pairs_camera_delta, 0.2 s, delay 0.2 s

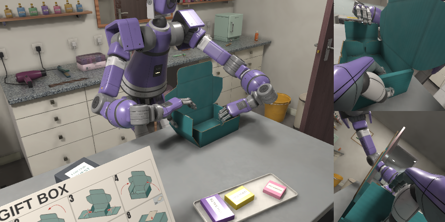R 67 19 1110, 57 49 66, 59 -80 8, 86, tips 15 -3 125, 21 98 125, 4 98 125, -13 98 122. L 276 19 1288, -32 44 84, 88 -20 44, 3, tips 17 -49 121, 19 -68 125, 4 -67 124, -13 -65 121. Base. Camera 1467, -3 -90 -44

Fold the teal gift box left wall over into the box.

R: position x=-20 y=+5 z=-16 rotation rx=+1.1 ry=+0.8 rz=-1.4 grip=-5 thumb thumb_x=+1 thumb_y=+5 thumb_z=+1 index index_x=+0 index_y=+0 index_z=+1 middle middle_x=+0 middle_y=-1 middle_z=+0 ring ring_x=+0 ring_y=+0 ring_z=+0 | L: position x=+0 y=+6 z=+5 rotation rx=+2.7 ry=-0.6 rz=+0.3 grip=-3 thumb thumb_x=+5 thumb_y=-32 thumb_z=-22 index index_x=+0 index_y=+22 index_z=-8 middle middle_x=+1 middle_y=+8 middle_z=-2 ring ring_x=+0 ring_y=+4 ring_z=-1 | base forward=+0 left=+0 turn_left=+0.0
